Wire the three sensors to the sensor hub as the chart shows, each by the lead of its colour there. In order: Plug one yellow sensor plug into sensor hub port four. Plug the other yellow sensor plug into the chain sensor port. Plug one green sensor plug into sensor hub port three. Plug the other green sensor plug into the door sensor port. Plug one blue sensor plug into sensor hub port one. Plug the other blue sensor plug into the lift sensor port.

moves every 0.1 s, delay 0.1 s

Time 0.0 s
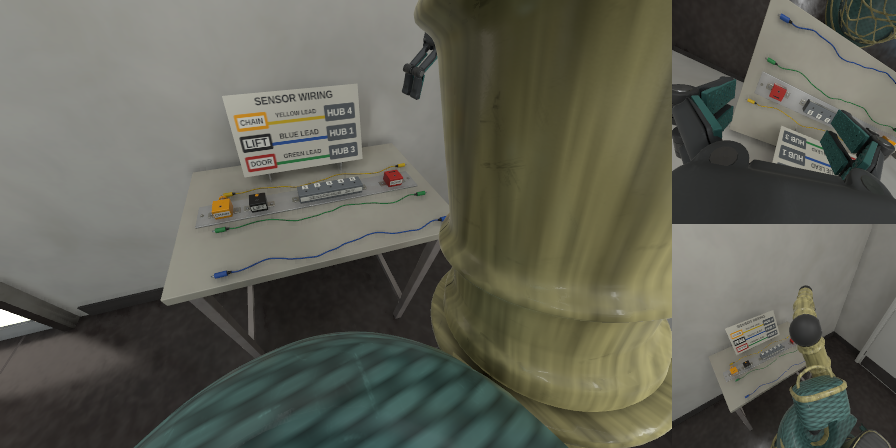C547 R554544395501600500409501457112e504456290

hold
R500498500
R500494500e500494500
R500488499e500487500
R500482499e500481500
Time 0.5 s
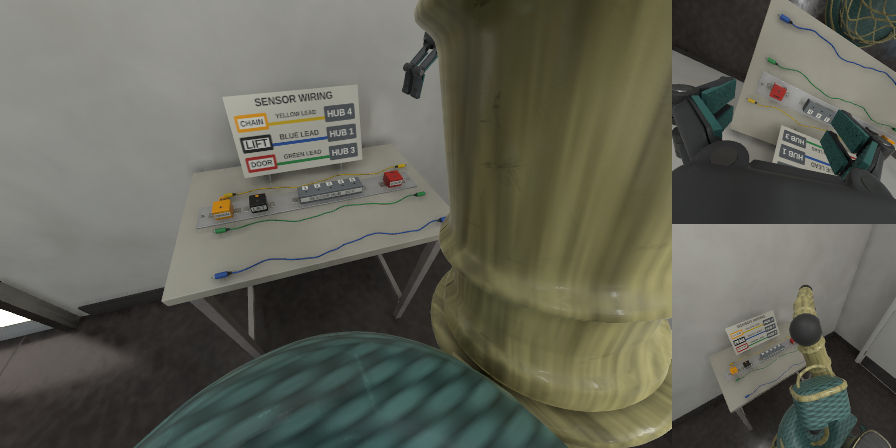C547 R555544395501600500409501457112e504456290

R499477499e500479499
R499473500e501478498
R500474500e501479499
R500478500e500480500
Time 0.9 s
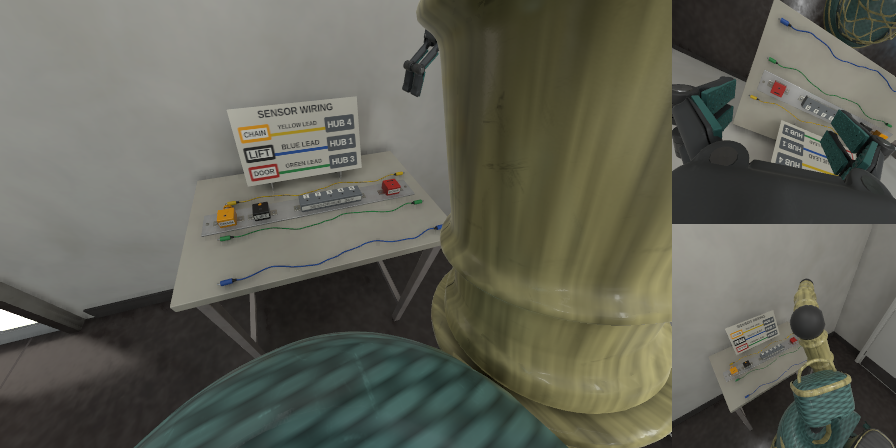C547 R554542395501600500409501457112e504456289

R500481500e500480500
R500482500e500480501
R500480499e500480500
R500479500e500480500
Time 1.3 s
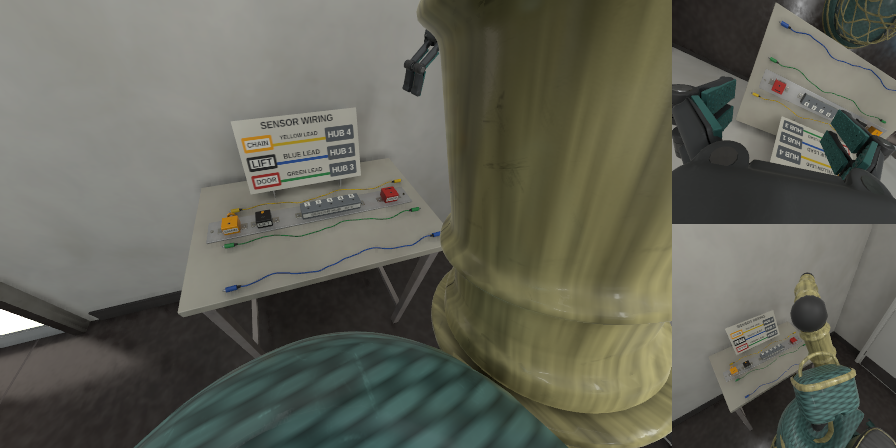C547 R555542395501600500409501457112e504456289

R499480500e500480500
R499481500e500480500
R500480500e500480500
R500479499e500480500
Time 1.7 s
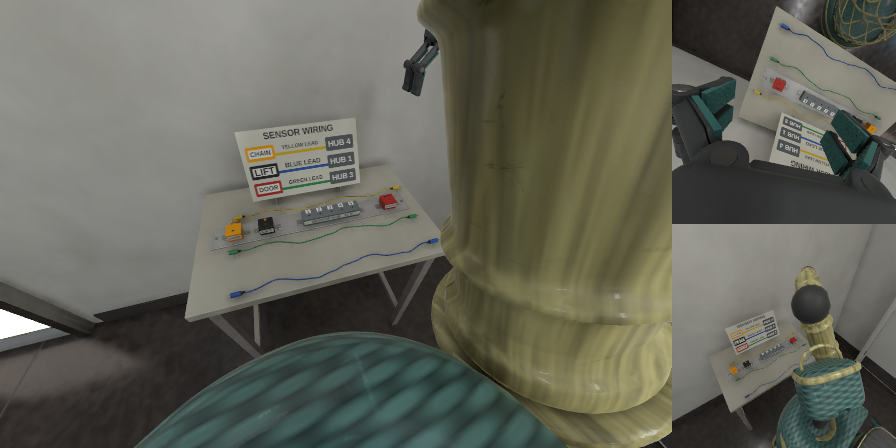C547 R554542395501600500409501457112e504456290

R500480499e500480500
R500480500e500480500
R500481500e500480501
R499481500e499480500
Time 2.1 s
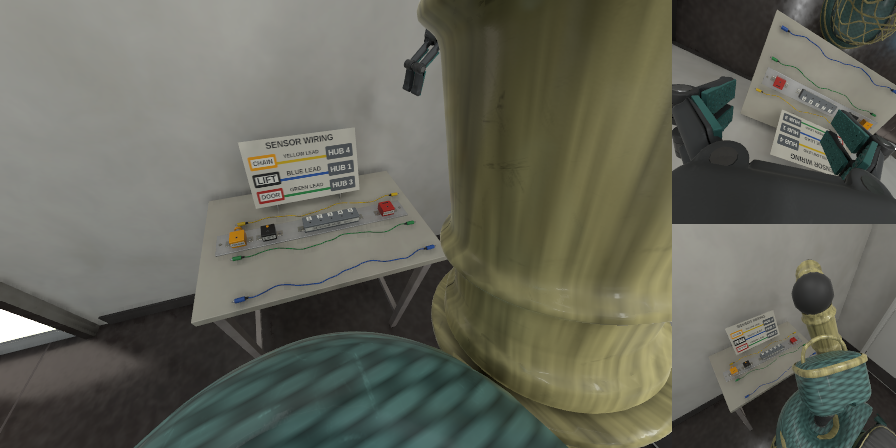C547 R555542395501600500409501457112e504456290

R499483500e499480501
R500488499e499484502
R500495499e500492501
hold
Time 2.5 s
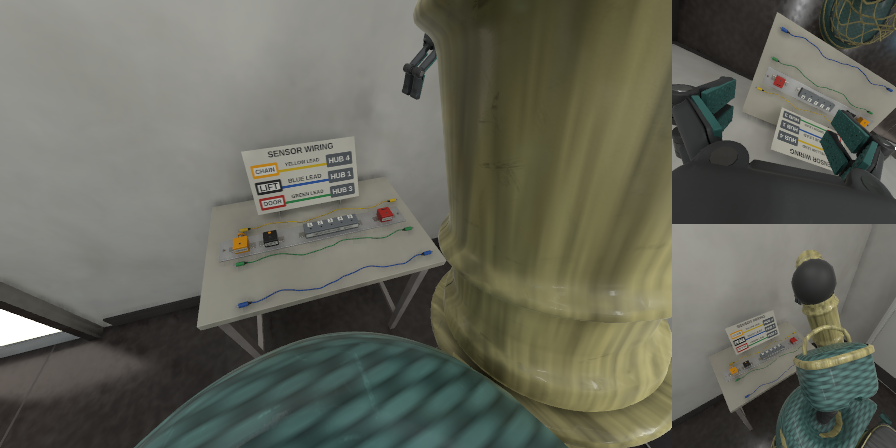C547 R555544395501600500409501458112e504456290

hold
hold
hold
hold
B500500494
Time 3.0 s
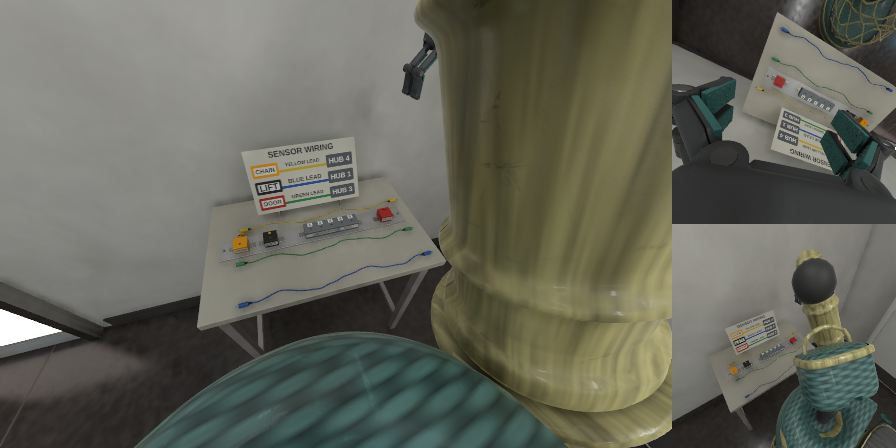C547 R554544395501600500409501457112e504456290

B500500481
B500500465
R503500499 B500500451
B500500441
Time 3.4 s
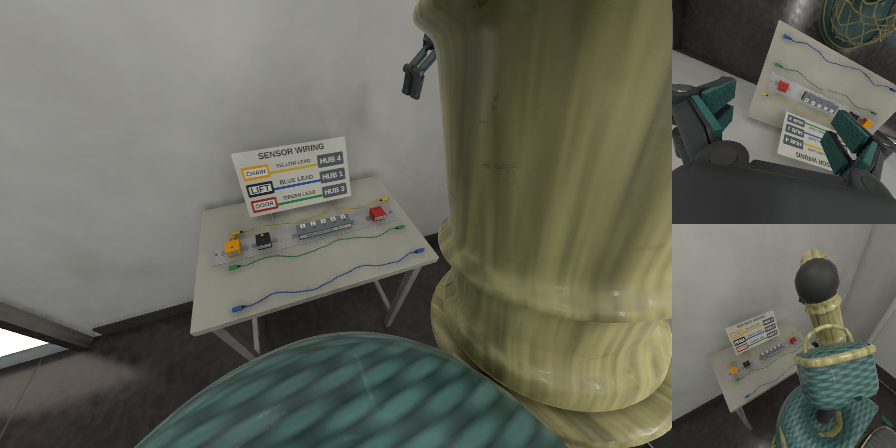C547 R555544395501600500409501457112e505456290

B500500434
R500499499 B500500430
B500500431
B500500436
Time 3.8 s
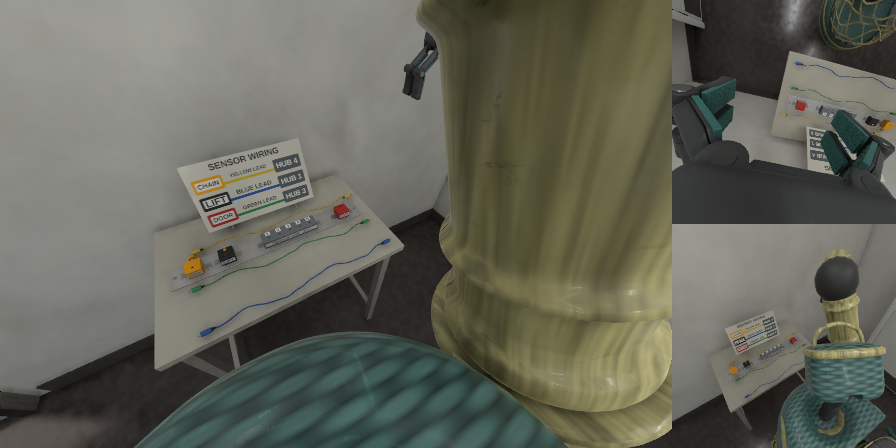C547 R555544395501600500409501458112e506456290

B500500444
B500500456
R498499500 B500500470
B500500486
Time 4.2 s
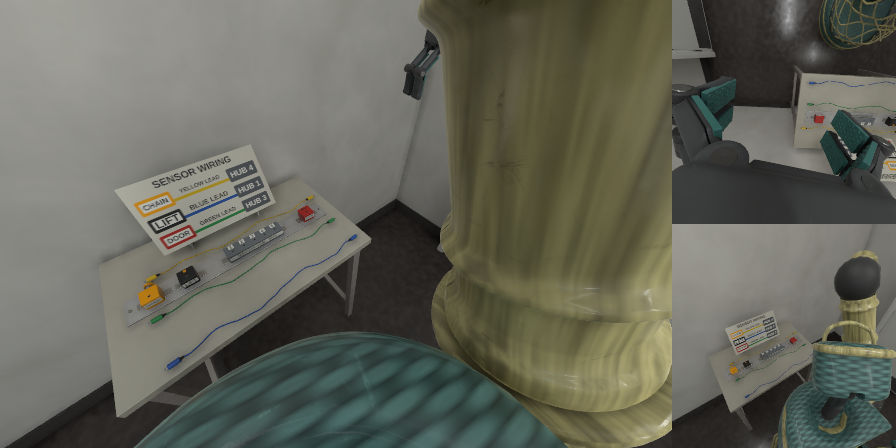C547 R555544395500600500409500458112e505456290

R497500501 B494500497
B483500501
R500498497 B470500501
B459500501
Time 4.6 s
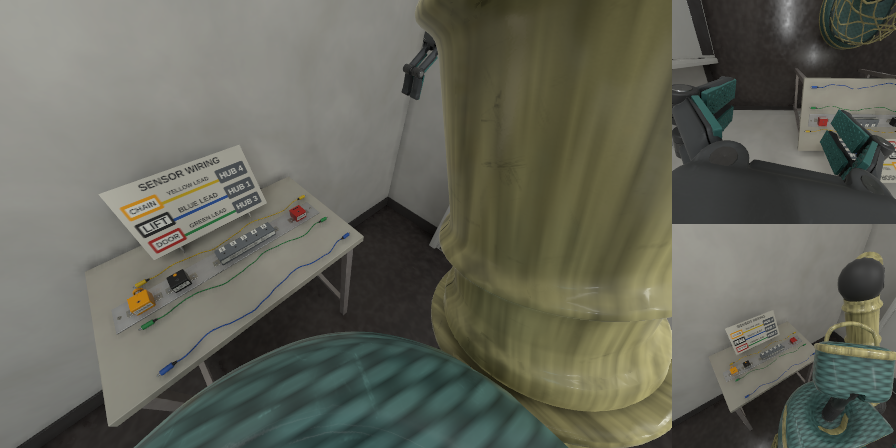C548 R555544395501600500410501457112e505456287

B449500501
B442500501
B439500501
B440500500
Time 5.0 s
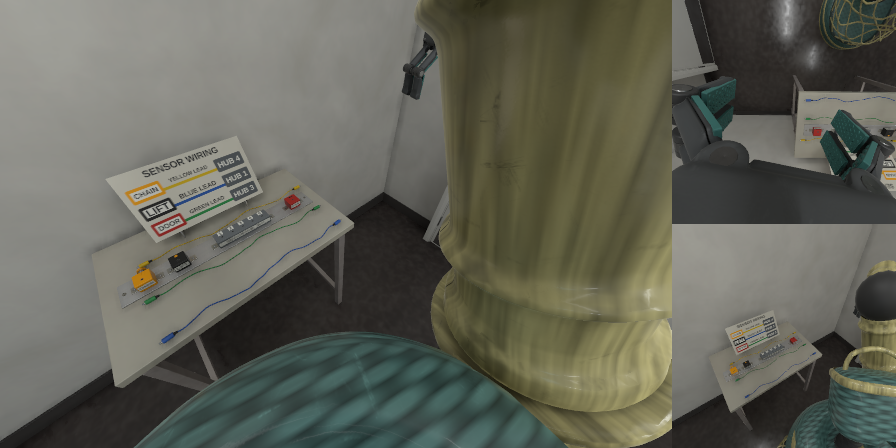C547 R554544395501600500409501457112e505456287

B443500500
B450500500
B460500500
B473500500
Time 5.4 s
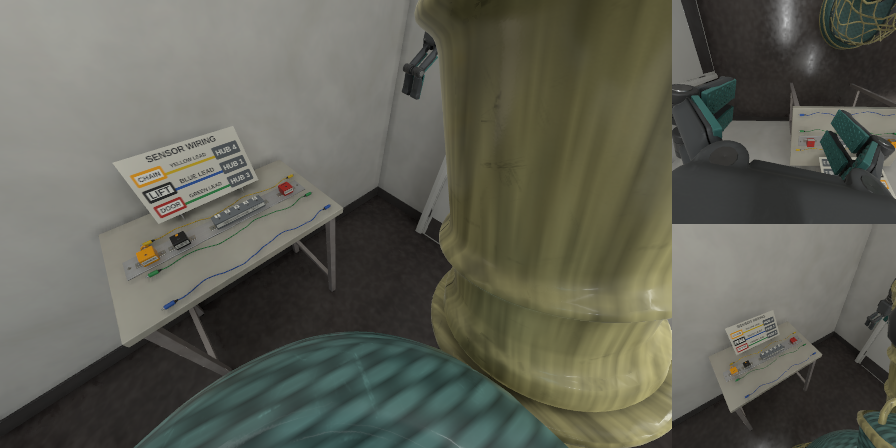C547 R554544395501600501409501457112e504456289

B487500500
B497500505
B500500517
B501500530
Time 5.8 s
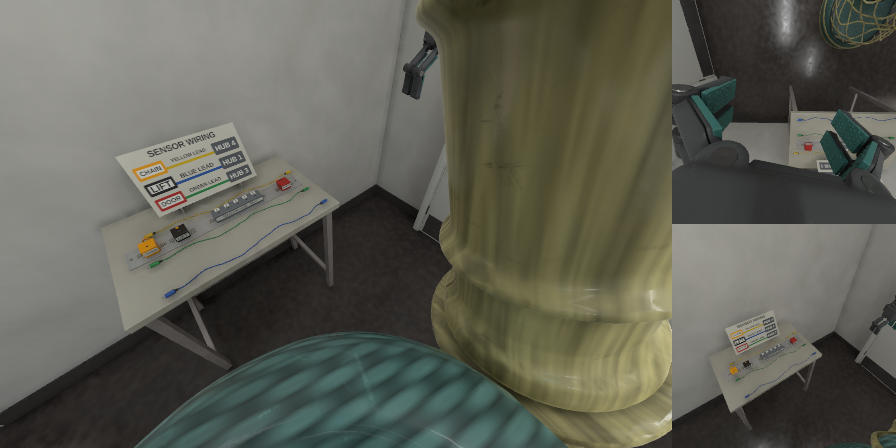C547 R554544395500600500409501457112e503456290

R498498498 B501500542
R497499500 B501500553
B500500563
B500500570
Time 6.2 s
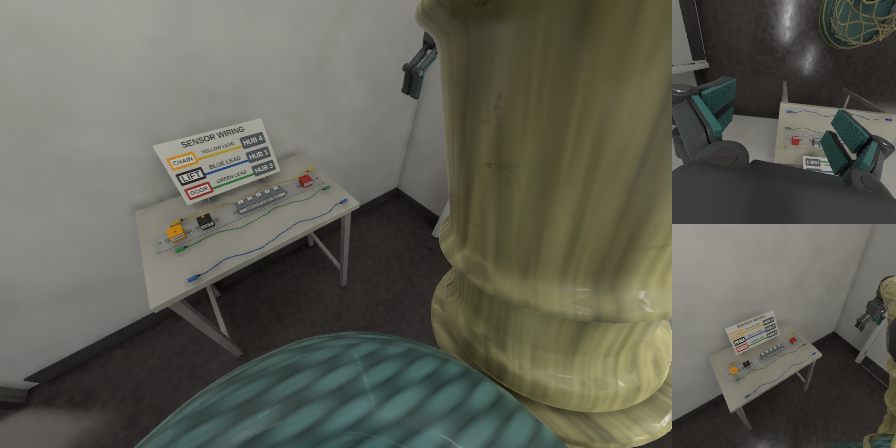C547 R554544395500600500409501457112e502456290

R499499499 B501500573
B501500575
R499500500 B500500573
B500500568
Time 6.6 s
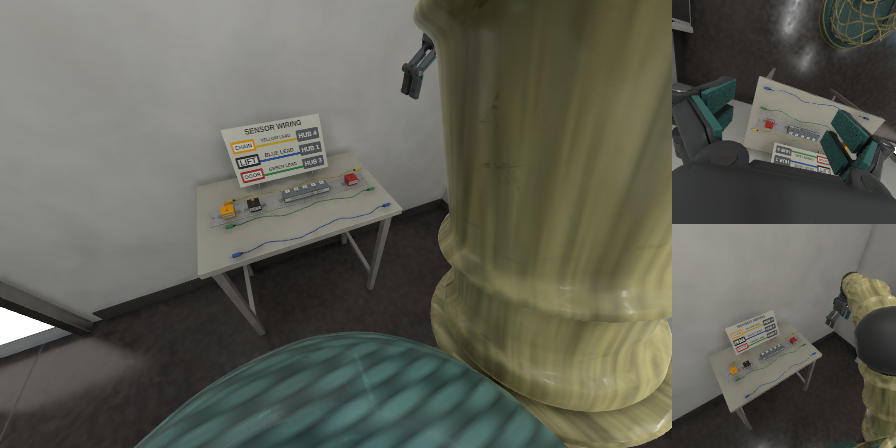C547 R554544395501600500410501457112e502456290

B500500562
B500500553
B500500540
R502500499 B500500528
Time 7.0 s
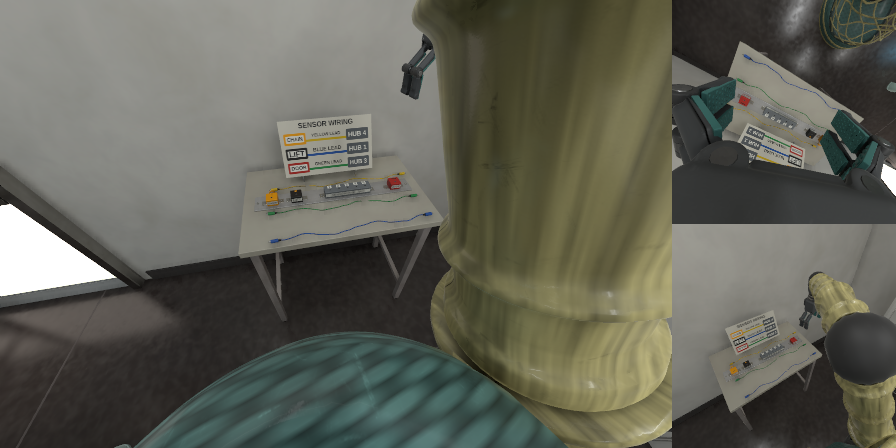C547 R554544395501600500409501457112e503457290

B500500515
R502499499
hold
hold
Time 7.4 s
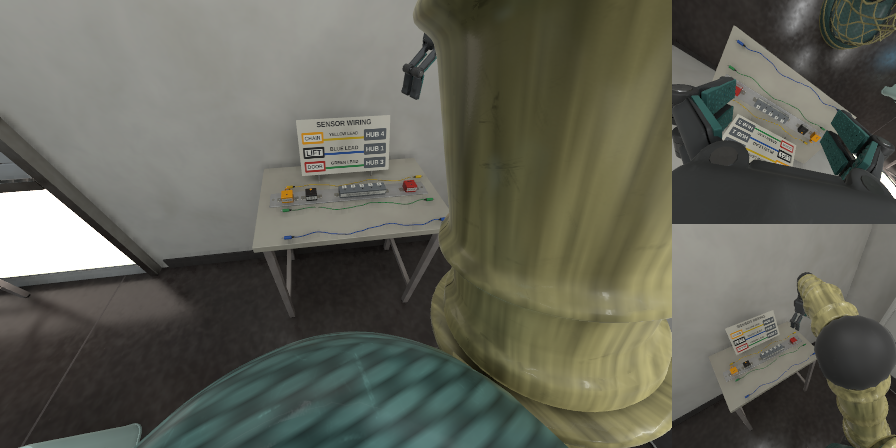C547 R554544395501600500409501458112e504456290

hold
hold
hold
R500501501
R500502502
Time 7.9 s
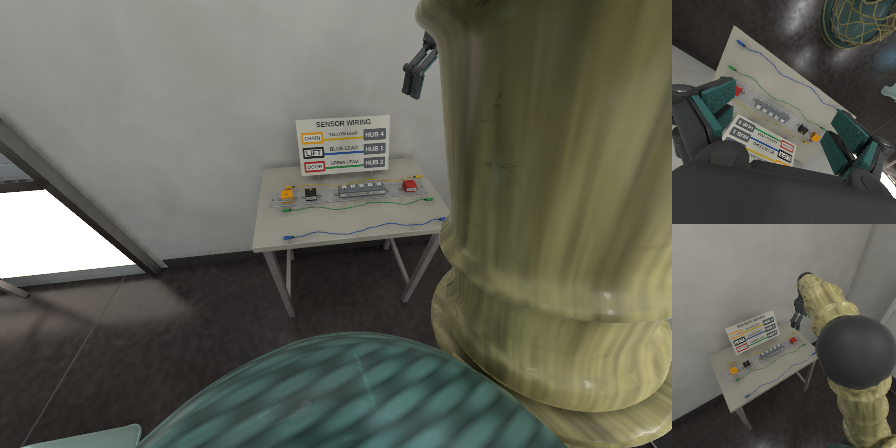C547 R554544395501600500409501457112e504456290

R500504503
R500506504501500501500
R500508506
R499509507501499501500e510498506
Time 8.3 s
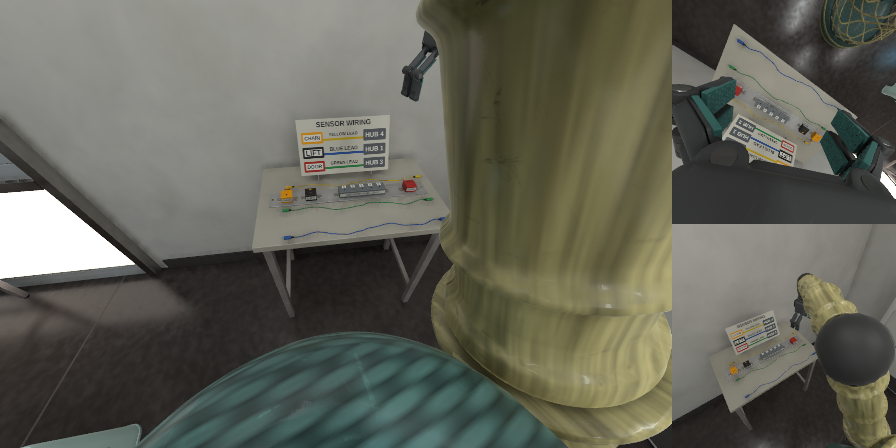C547 R555546397500600501409500457112e505456292

R498511509501499502500e513498506
R499513510502500502500e513499508
R500515511502500502500e513499509
R499516511502499502500e514499510
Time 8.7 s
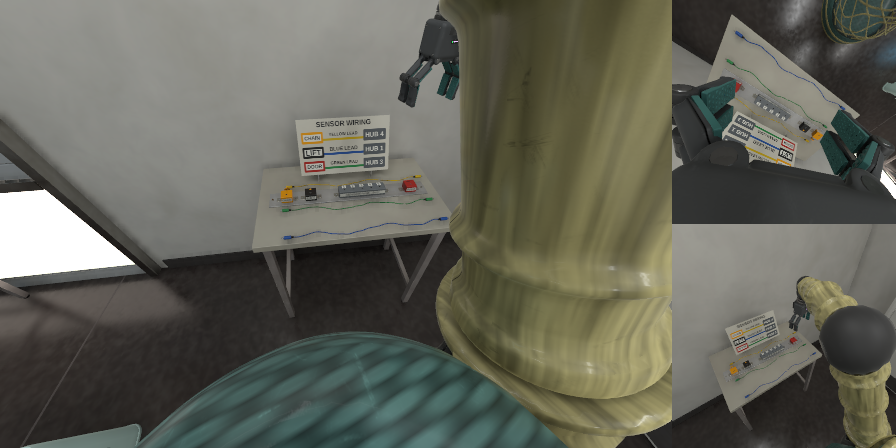C547 R554551401497600503410499457112e511456296

R498517512502499503500e515499512
R498518513502500503500e516500512
R497520514502500503500e519500513
R496522515503500503500e520500513
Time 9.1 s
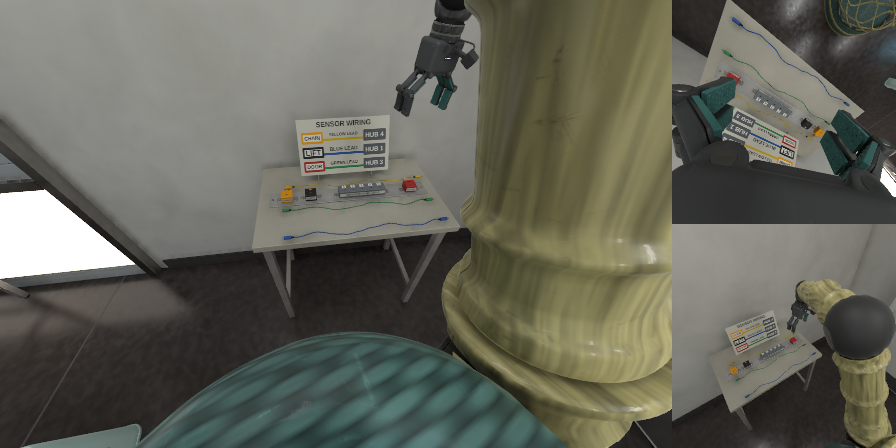C547 R554559407493600505410496456112e518456302

R496522515503500504500e521500514
R495523515503500504500e523501515
R495524516504501504500e525502515
R494525517504501505500e525503515
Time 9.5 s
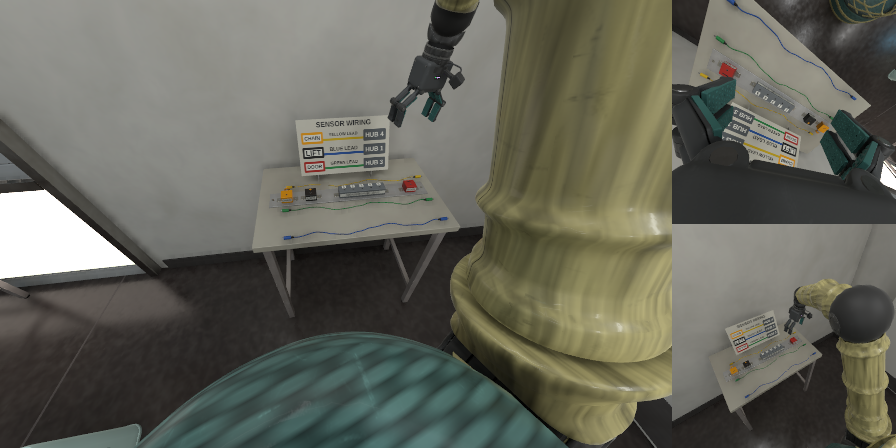C547 R552570414488599509411493456112e528457309

R493525516504501505500e527504517
R492526517504501505500e529505517
R491526517505502506500e530506517
R490526517505503506500e531507517
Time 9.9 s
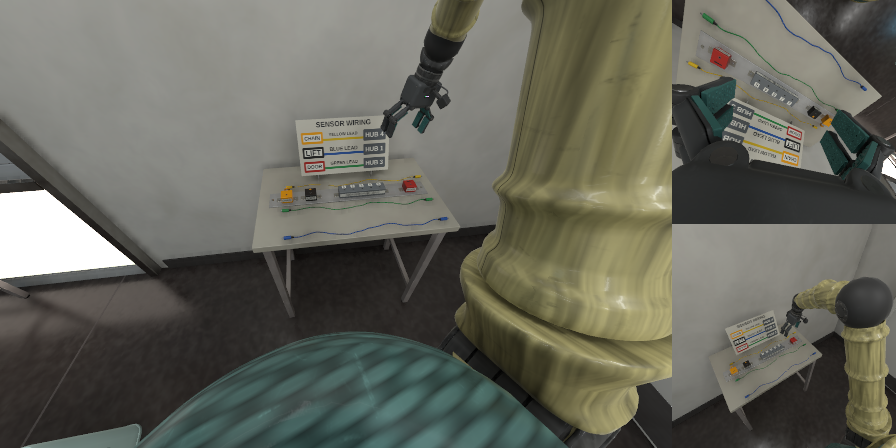C547 R549581421481597514411489457112e539459317

R490525516505503506500e532508517
R488524516505503507500e533510517
R488524516505503507500e535511517
R488523516505504507500e535513517
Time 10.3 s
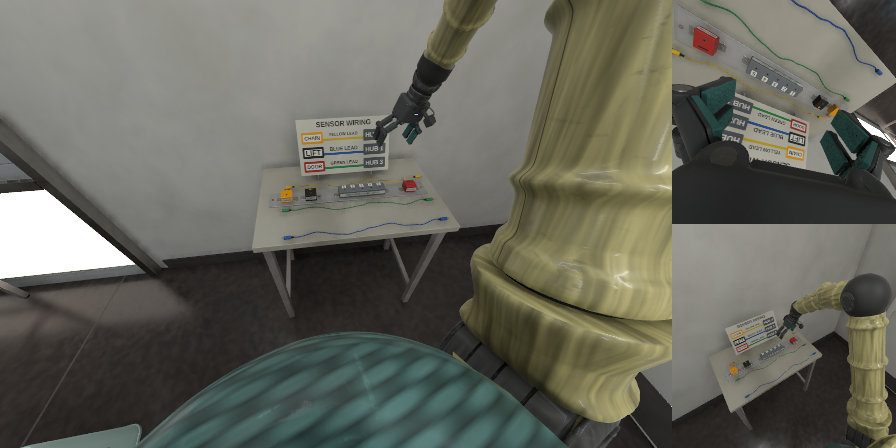C547 R544593429473594522410483460112e553464325

R488522516505505507500e536514517
R487521515505505507500e537516516
R487519515505506508500e538517515
R488518515505506508500e539519515
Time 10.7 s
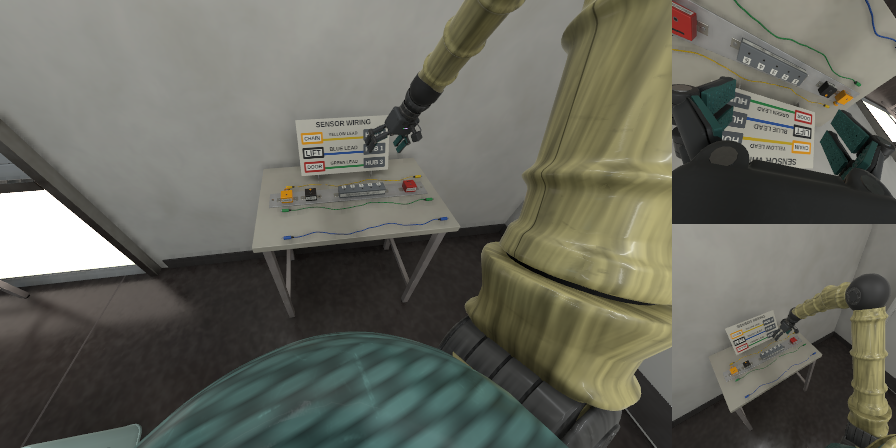C547 R539603436465589530409476465112e567470332

R489517515506507508500
R489516515505508508500
R490513514505508508500
R491511514505509508500
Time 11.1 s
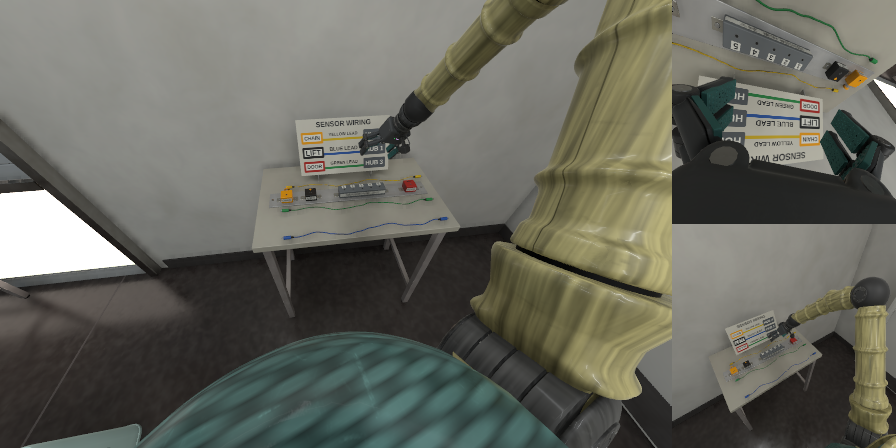C547 R534611443459582540409468473112e582480338

R493510513505509508500
R495509514504510508500
R496508514504510508500
R498506513504511508500
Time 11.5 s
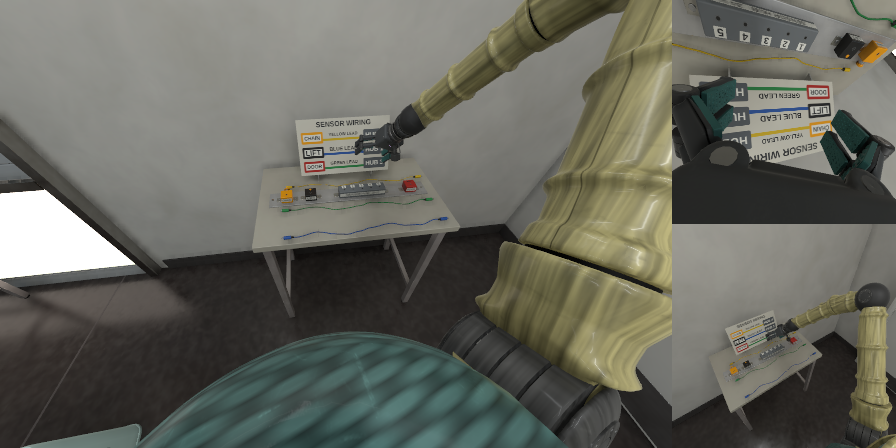C547 R531615449456574551410459483112e598491343

R501504512504511508500
R501503511503511508500
R501501511502511508500
R501498510502512508500
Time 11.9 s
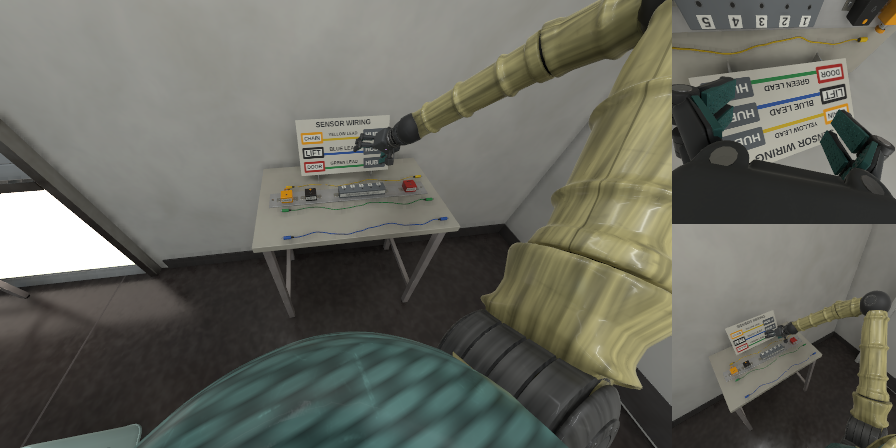C547 R531617455458567561414449496112e613505344

R503496509502512508500
R506496508502512508500e533536498
R508496507501512509500e534539496
R511497506500511509500e532539495
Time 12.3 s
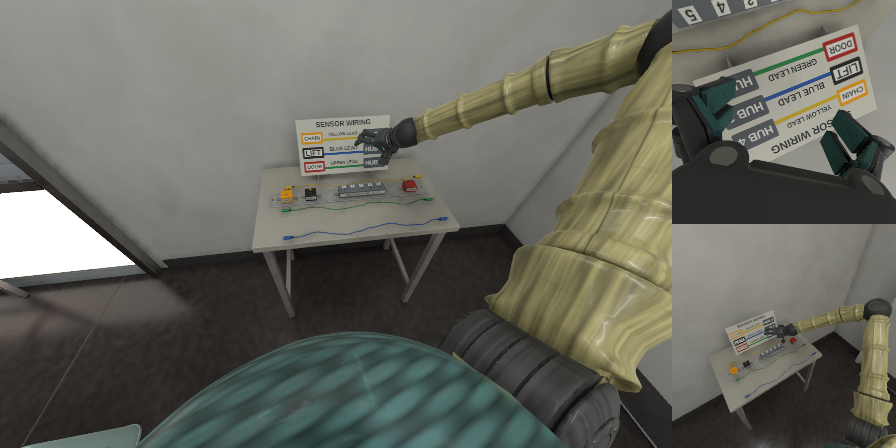C547 R534616459462560570422439510112e626519344

R513497506499511508500e528535494
R515497505498512507500e526536494
R516498503498512507500e525535492
R518498502498511507500e524535491
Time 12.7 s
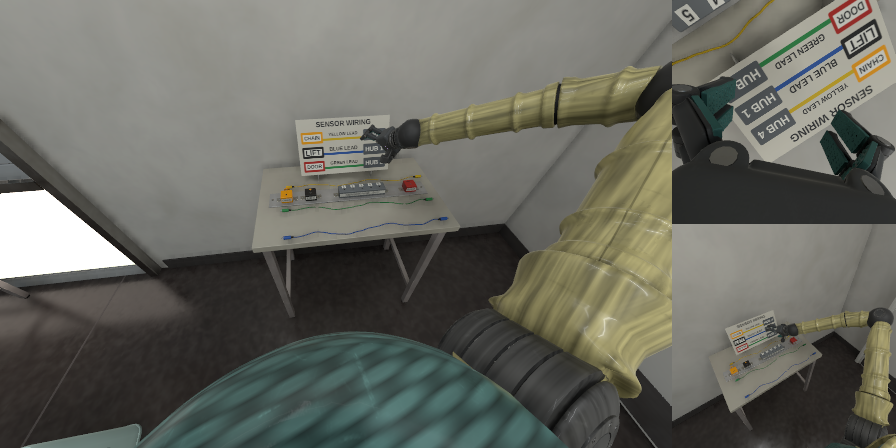C547 R540615462468558575432431525112e637534341

R520498501498511507500e522532490
R521499501498511507500e519530490
R520500500497510506500e519532489
R521500499497510506500e517531489
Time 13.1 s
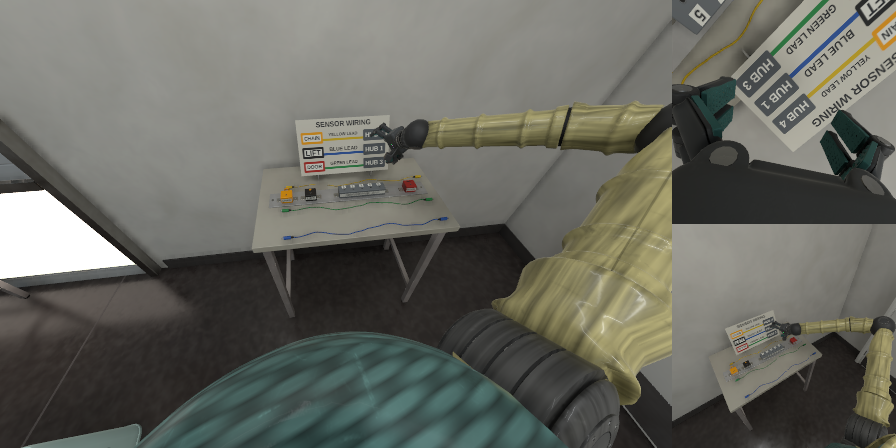C547 R548615462474558577445425538112e646547336

R522501497497510506500e516529488
R522501496496509505500e514526488
R522502496496509505500e512525489
R521502496497509505500e511524489
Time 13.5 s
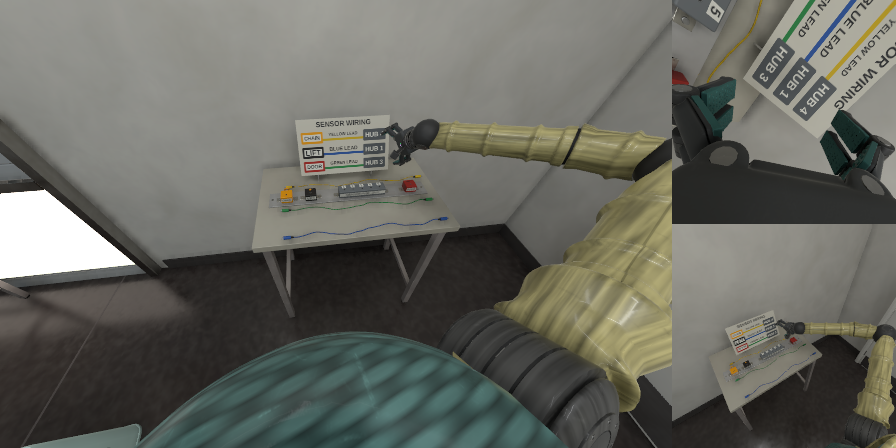C547 R558615461480560577458424549112e652559331

R520502495497508504500e511524488
R520502494496507504500e509522489
R519503494496507504500e509521489
R518502494497507504500
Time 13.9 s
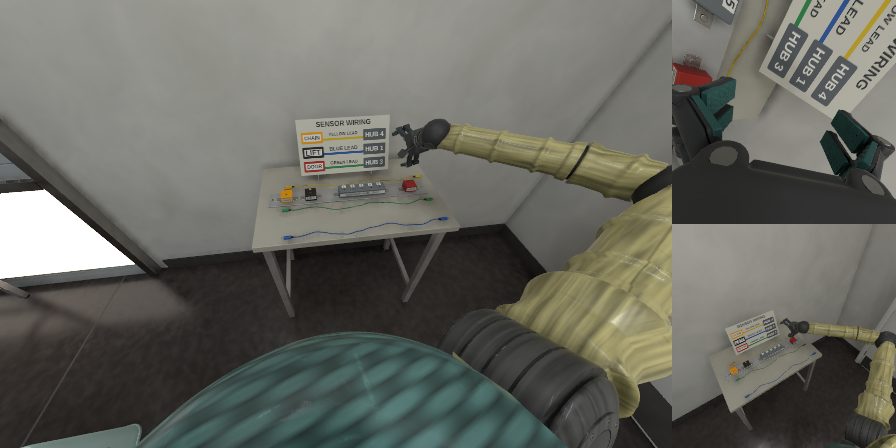C547 R568617459485563576470424558112e657570325

R518504493496507503500
R517503493496506503500
R515503493497505503500
R513502494498505503500
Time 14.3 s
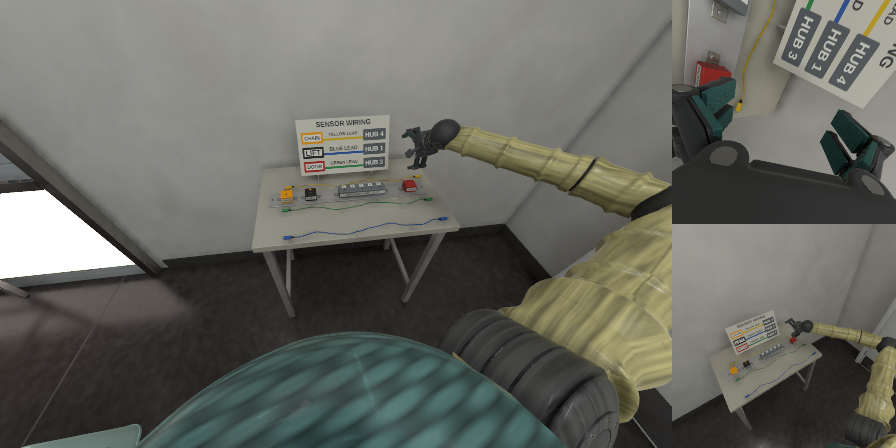C547 R576619456489567573480426564112e660578321

R512502494498504503500
R511502494497503502500
R510502494497503501500
R508501495498503501500
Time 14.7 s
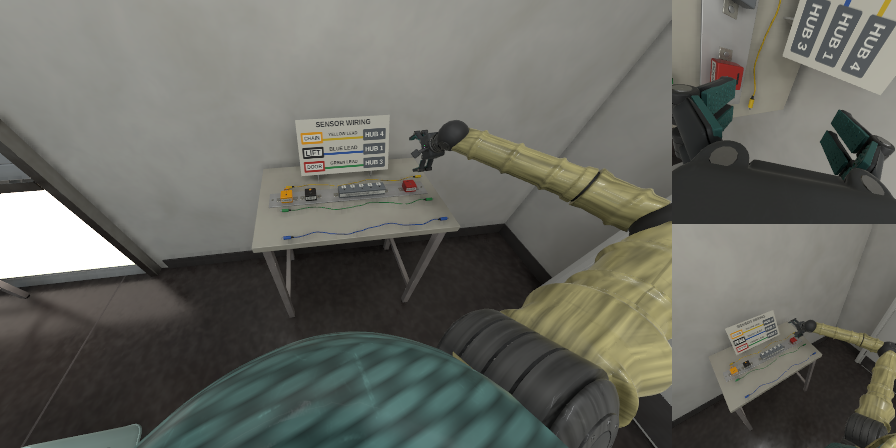C547 R581620454490569571487428568112e661583317

R506502496499503501500
R504501497499502501500
R503500497499501501500e502501496
Re501499498
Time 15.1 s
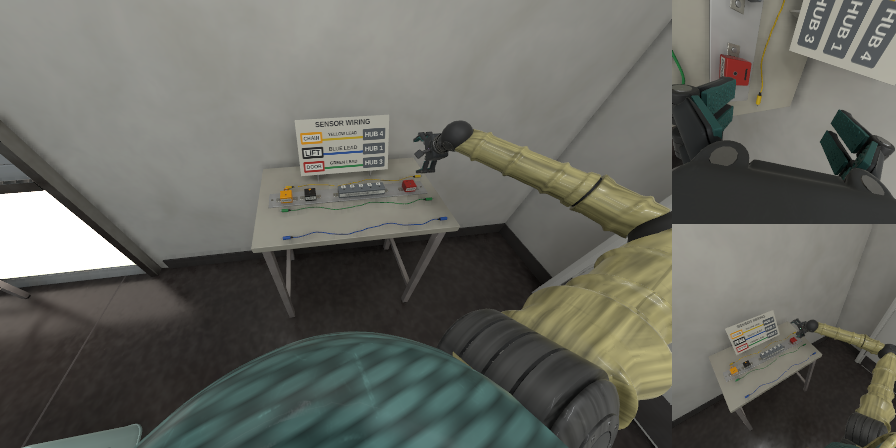C547 R583621452491570570491429570112e661585315

R499499498
hold
hold
hold
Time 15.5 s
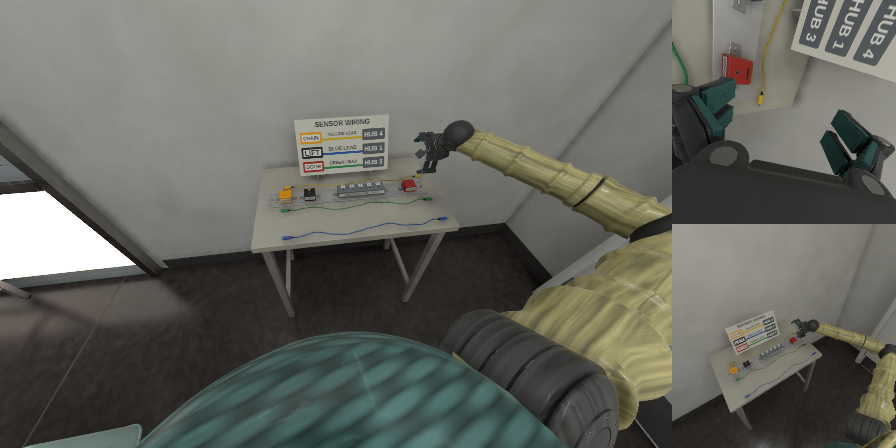C547 R583621451491571570491429570112e660585314

hold
hold
hold
R498500499
hold
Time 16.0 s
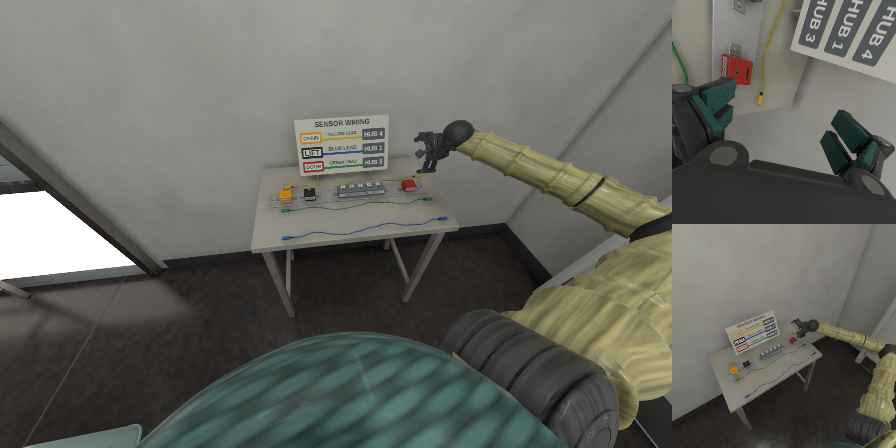C547 R583621451491571570491429570112e661585315

R499500499
hold
hold
R502502504494501499460
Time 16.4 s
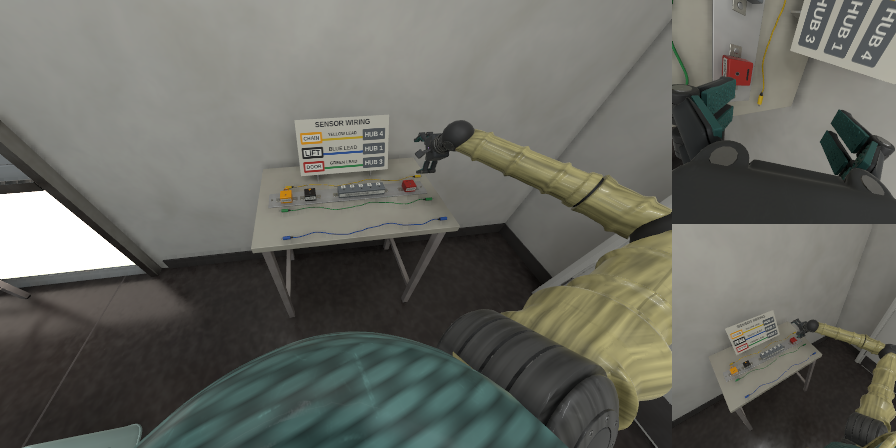C547 R583621451491571570491429570112e661585315

R504504509488500499460
R507507518484500498460
R511510525482500498468
R513511531481500497500
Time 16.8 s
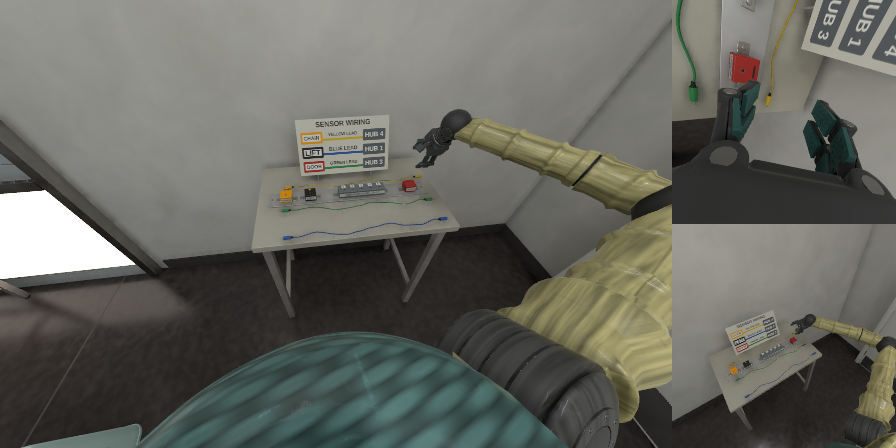C547 R587624459493585553490447584059e655568326

R514513534481500497500
R511516533482500498500
R510519531483500498500
R509524526483500497500
